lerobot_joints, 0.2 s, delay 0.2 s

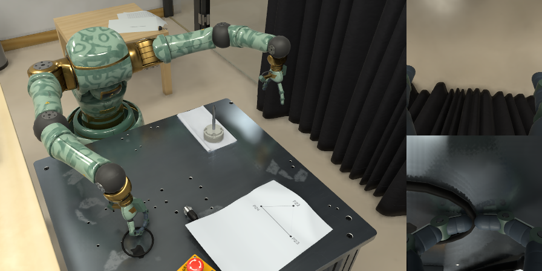R joints 114 15 -97 39 104 -66 -110, 672 -93 -2, 29 26 -92, -66 75 0, 1, tips 0 -7 84, 0 5 84. L joints -33 103 64 73 95 -100 -6, 436 475 70, 1 0 -100, -100 2 -1, 83, tips 0 50 96, 0 -49 97. Torso joints 19. Camera 1238 -247 761, -67 38 -63, 50 87 0
{"right_j1.pos": 114.0, "right_j2.pos": 15.1, "right_j3.pos": -96.8, "right_j4.pos": 38.8, "right_j5.pos": 103.8, "right_j6.pos": -66.3, "right_j7.pos": -110.0, "right_grip.pos": 1, "right_thumb_x.pos": 0.0, "right_thumb_y.pos": -6.9, "right_thumb_z.pos": 83.5, "right_index_x.pos": 0.0, "right_index_y.pos": 5.2, "right_index_z.pos": 83.9, "left_j1.pos": -33.1, "left_j2.pos": 103.3, "left_j3.pos": 64.1, "left_j4.pos": 73.2, "left_j5.pos": 94.7, "left_j6.pos": -99.9, "left_j7.pos": -5.8, "left_grip.pos": 100, "left_thumb_x.pos": 0.0, "left_thumb_y.pos": 49.5, "left_thumb_z.pos": 96.4, "left_index_x.pos": 0.0, "left_index_y.pos": -48.8, "left_index_z.pos": 96.7, "t1.pos": 18.7}

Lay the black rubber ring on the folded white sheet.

{"right_j1.pos": 115.4, "right_j2.pos": 15.4, "right_j3.pos": -96.3, "right_j4.pos": 39.2, "right_j5.pos": 103.7, "right_j6.pos": -67.9, "right_j7.pos": -109.6, "right_grip.pos": 0, "right_thumb_x.pos": 0.0, "right_thumb_y.pos": -1.9, "right_thumb_z.pos": 80.5, "right_index_x.pos": 0.0, "right_index_y.pos": -3.5, "right_index_z.pos": 79.4, "left_j1.pos": -33.0, "left_j2.pos": 103.2, "left_j3.pos": 64.2, "left_j4.pos": 73.3, "left_j5.pos": 94.6, "left_j6.pos": -99.9, "left_j7.pos": -5.8, "left_grip.pos": 100, "left_thumb_x.pos": 0.0, "left_thumb_y.pos": 50.0, "left_thumb_z.pos": 96.6, "left_index_x.pos": 0.0, "left_index_y.pos": -49.4, "left_index_z.pos": 97.0, "t1.pos": 18.6}
